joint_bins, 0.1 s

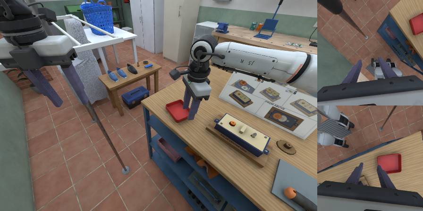R joints 94 26 -91 85 -87 91 -43, 508 -112 987, 0 0 -100, 98 21 0, 54. L joints 110 56 -84 106 -72 108 -117, 409 271 1129, 0 -1 -100, 17 -98 0, 64. Torso joints 398. Camera 152 3 1370, 71 2 -70, 3 -100 0

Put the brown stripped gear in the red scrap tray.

128 128 128 128 128 128 128 107 128 128 128 128 128 128 128 127 128
